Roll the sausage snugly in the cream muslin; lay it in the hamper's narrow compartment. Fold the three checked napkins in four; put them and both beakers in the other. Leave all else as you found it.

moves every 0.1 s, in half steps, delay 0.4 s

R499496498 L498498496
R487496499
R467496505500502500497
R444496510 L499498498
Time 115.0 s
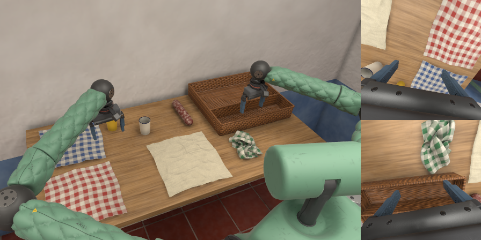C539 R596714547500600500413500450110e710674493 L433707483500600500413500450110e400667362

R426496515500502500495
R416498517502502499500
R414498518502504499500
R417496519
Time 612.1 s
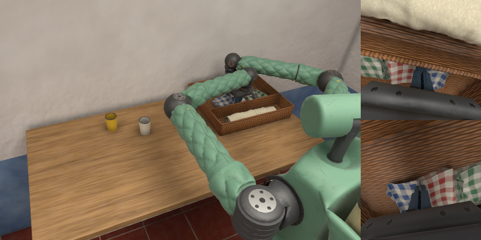C539 R579740616502600495592500539003e693681566 L588740595490597522408499460003e505675492

R512496502 L512496502
R509496501 L510496503
R510496504 L512496504
R518494506 L518494506
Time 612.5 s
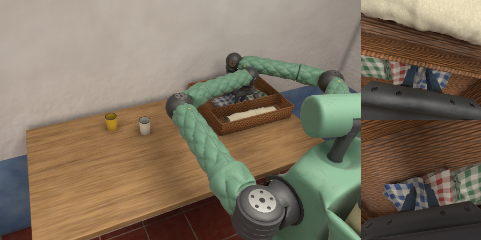C539 R581740617502600495592501540028e695681565 L591740596490597522408499460029e508675493

R522490506 L520492507e531504518
R520486507 L520486507
R515474505 L515474505
R507462501500500500503 L509462501500500500503
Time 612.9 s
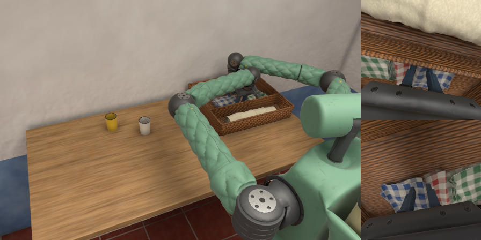C539 R584740619502600495592500540028e697681565 L594740597490597522409499460029e511676495

R499442498 L499444498500500500503
R493430494500500500507 L493432494500500500506
R483422490 L483420490e498466496
R474420485502500499504 L477420486500500500505
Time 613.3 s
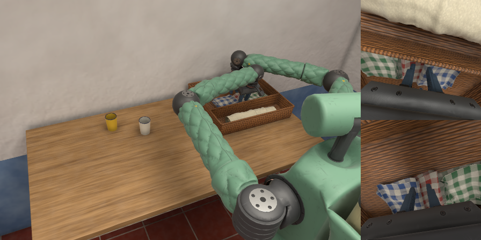C539 R588736620502600495592501540028e699679564 L597735599489597522409499460029e514673496

R469426482e461472505 L470426484
R472438485 L470440484
R483464490 L480462489
R493484494
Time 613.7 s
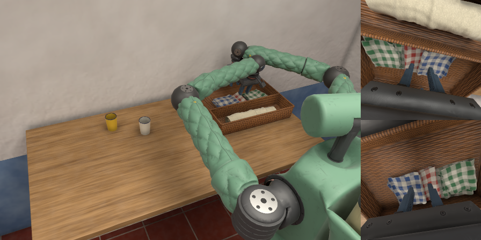C539 R584721619502600495592500540039e697673565 L594720597489597522409499460040e511664494

hold
R502498499
hold
hold
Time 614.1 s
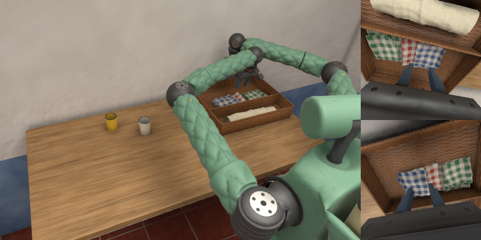C539 R580712617502600496592500540039e694669565 L590712595490597522408499460040e508661492

R498496494
L498496496
R498496496 L498496496
hold
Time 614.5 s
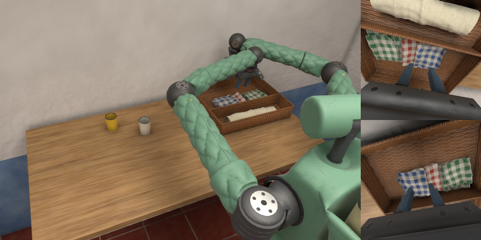C539 R581712617502600495592500540039e694669565 L590712595489597522409499460040e508661492

hold
R497494497500500500503 L487494488
R493494494500500500505 L473492481502498499504e479502491
R489492489 L454490473
R486490486 L447490466500498500507
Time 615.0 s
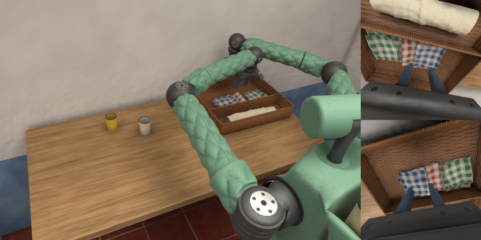C539 R580712617502600495592500540039e693669565 L590712595489597522409499460040e508661492

R481494486 L441494462
R479492487501500502505 L439490462
R477492486 L439492462499498498500e454508471
R475492482 L438492460499498498505e452504468
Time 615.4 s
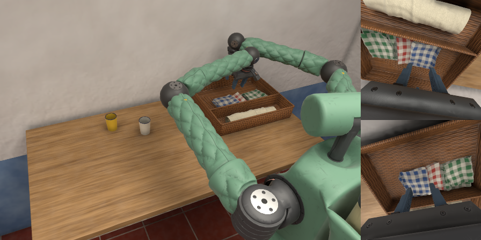C539 R578712616502600495592500540044e692667565 L582711590489597522409499458047e499660487

R473492481502500499500 L434492460500498500500
R473494481502500499505 L434492460
R470496480 L431494459498498501500
R467496477 L429496458498496501504e454510461
